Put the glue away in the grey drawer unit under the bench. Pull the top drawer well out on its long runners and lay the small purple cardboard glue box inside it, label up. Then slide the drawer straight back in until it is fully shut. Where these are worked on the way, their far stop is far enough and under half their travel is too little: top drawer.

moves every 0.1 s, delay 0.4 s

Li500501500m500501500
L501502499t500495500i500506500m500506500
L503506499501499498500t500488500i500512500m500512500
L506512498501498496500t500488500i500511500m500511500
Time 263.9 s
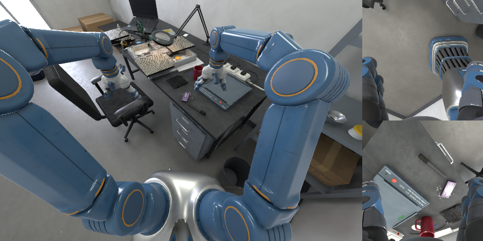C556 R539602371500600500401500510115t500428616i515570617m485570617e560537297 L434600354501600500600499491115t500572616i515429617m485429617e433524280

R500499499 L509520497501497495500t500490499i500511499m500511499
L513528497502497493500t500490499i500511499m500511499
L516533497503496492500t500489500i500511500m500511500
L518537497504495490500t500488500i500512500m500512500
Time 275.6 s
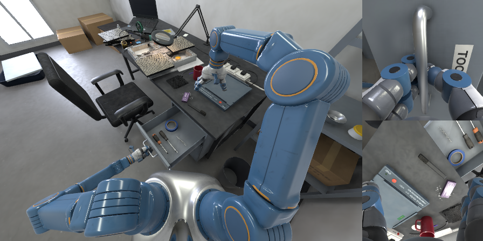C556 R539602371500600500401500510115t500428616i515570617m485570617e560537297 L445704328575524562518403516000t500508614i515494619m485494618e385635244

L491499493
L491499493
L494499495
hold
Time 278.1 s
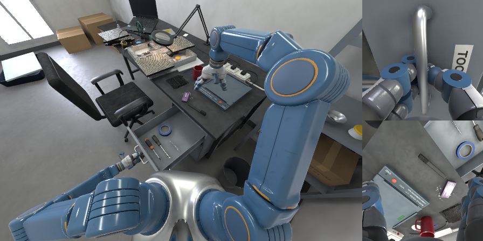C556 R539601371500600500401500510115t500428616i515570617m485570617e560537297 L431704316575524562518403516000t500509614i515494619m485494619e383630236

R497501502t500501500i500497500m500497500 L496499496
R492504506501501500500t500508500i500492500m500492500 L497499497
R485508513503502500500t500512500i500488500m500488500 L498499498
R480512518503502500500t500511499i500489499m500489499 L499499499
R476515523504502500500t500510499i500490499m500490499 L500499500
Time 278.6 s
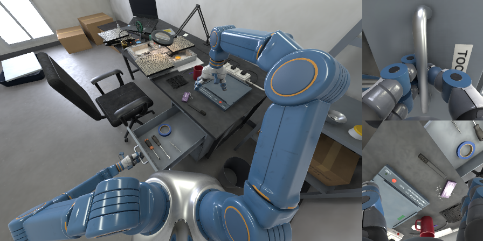C556 R539602371500600500401500510115t500428616i515570617m485570617e559538297 L431704316575524562518403516000t500509614i515494619m485494619e383630236

R475518525505503500500t500511500i500489500m500489500
R476520524505503501500t500512500i500489500m500489500
R477521524505503501500t500505500i500496500m500496500
R479520523505504500500t500501500
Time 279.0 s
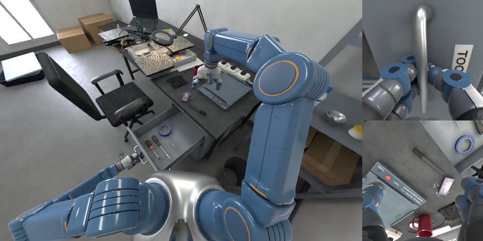C556 R532606378500600503401500513095t500440616i515558618m485558618e553543304 L432704317575524562518403516000t500508614i515494618m485494619e383630236

R480520521505504500500t500503500i500497500m500497500
R484521519505503501500t500507500i500494500m500494500
R486522518505503501500t500502500i500498500m500498500
R488522516505503500500t500504500i500496500m500496500
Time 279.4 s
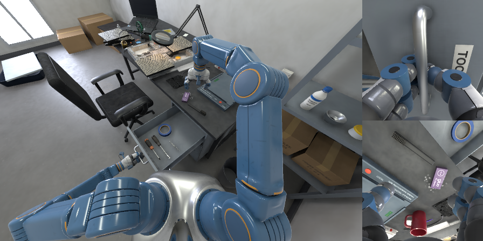C556 R523614387500600509401498517076t500450616i515548617m485548617e547551309 L432704317575524562518403516000t500508614i515494618m485494619e383630236

R489522515505503500500t500499500i500500499m500500499
R491522513505503501500i500500499m500500499
R493522511505503501500t500499500i500501500m500501500
R496519508504503500500
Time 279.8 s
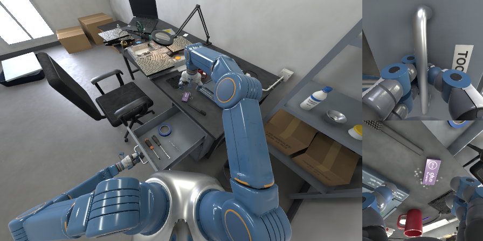C556 R514625397500599517403496522069t500454616i515545617m485545617e539563316 L432704317575524562518403516000t500508614i515494618m485494619e383630236

R498516506504503500500
R499511504
R500507501502501500500
hold
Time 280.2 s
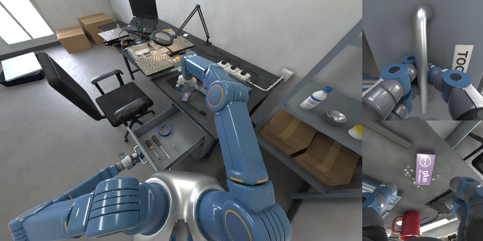C556 R511635403501597524404494527069t500453616i515545617m485545617e535569318 L432704317575524562518403516000t500508614i515494618m485494619e383630236

hold
R500499500
hold
hold
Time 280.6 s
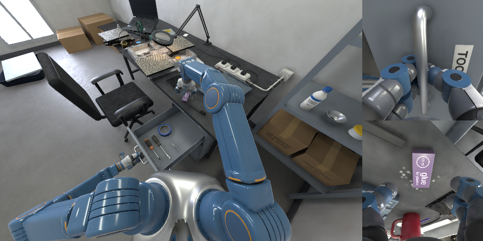C556 R510639404501596527404493529070t500453616i515546617m485546617e535570318 L432704317575524562518403516000t500508614i515494618m485494619e383630236

hold
L500498499
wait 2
R500503500t500505500i500495500m500495500
R500508501t500505499i500496500m500496500
R501515503499500500500t500501500i500498500m500498500
R501519505t500503500i500498500m500498500
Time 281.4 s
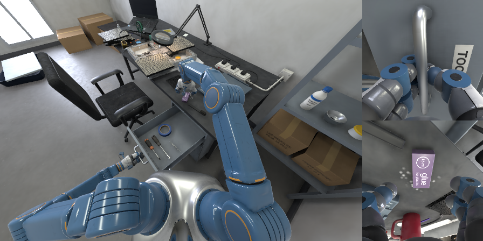C556 R510639404501596527405493529070t500453616i515546617m485546617e535570318 L432704316575524562518403516000t500508614i515494618m485494619e383629236

R500519505t500509499i500493499m500493499
R499517505500499501500t500502500i500498500m500498500
R499516505t500499500
R500516504 Lt500489491m500513492
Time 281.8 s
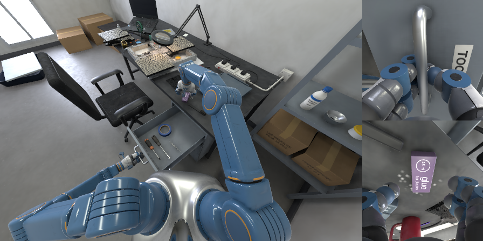C556 R510644405501597526405494529064t500457616i515543617m485543617e535573319 L432704317575524562518403516000t500508614i515494618m485494619e383629236

R501512503500500500500
R501507502
hold
hold
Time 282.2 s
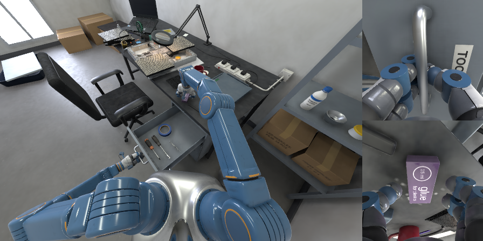C556 R510653408500597526404493528059t500459616i515540617m485540617e533584321 L432704316575524562518403516000t500508614i515494618m485494619e383629236

Rt500503500i500497500m500497500
Rt500505500i500495500m500495500
hold
Rt500505500i500495500m500495500
Rt500505500i500495500m500495500
